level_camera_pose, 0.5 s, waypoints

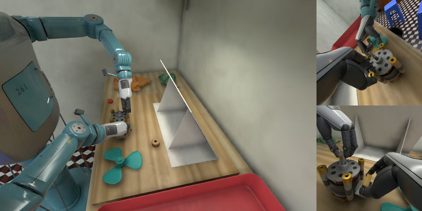R -156 474 460, -5 78 62, 98 -9 19, 19, tips 14 23 125, 16 68 125, 6 45 62. L -144 436 561, 1 100 0, -28 0 96, 8, tips 14 -35 124, 23 -57 125, 6 -57 125. Base. Camera 547, 0 60 80, 100 -1 0
R461618365495578562598491519019t500500500i500500500m500500500 L464609390501600500472500596008t500500500i500500500m500500500 B500500500

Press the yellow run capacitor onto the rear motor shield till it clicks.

R461619365495578562598491519003t502519495i502481494 L464609390500600500472500596000t499474489i497514494m500512494
